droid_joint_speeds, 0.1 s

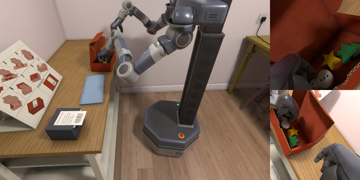R joints 52 62 -51 99 68 -92 -8, 504 -221 904, -1 -1 -100, 78 62 -1, 39, tips 15 10 125, 15 84 126, 6 44 74, -10 41 66, -22 39 60. L joints 18 58 -72 92 24 -88 52, 541 35 791, 1 8 -100, -100 9 0, 10, tips 15 -29 124, 16 -64 126, 6 -45 64, -10 -43 57, -22 -41 52. Torso joints 450. Base. Camera 177 931 1310, 13 -77 -63, -99 -15 -2

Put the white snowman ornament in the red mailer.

[0.00, 0.00, 0.00, 0.00, 0.00, 0.00, 0.00, 0.59, 0.000, 0.000, 0.000, 0.000, 0.000, 0.000, 0.000, 0.000, 0.000, 0.000, 0.000, 0.000, 0.000, 0.000, 0.000, -0.01, -0.05, -0.04, -0.07, -0.05, 0.09, 0.01, 1.00, 0.000, 0.000, 0.000, 0.000, 0.000, 0.000, 0.000, 0.001, 0.010, 0.000, 0.000, 0.000, 0.000, 0.000, 0.000, 0.001, 0.000, 0.000, 0.00]
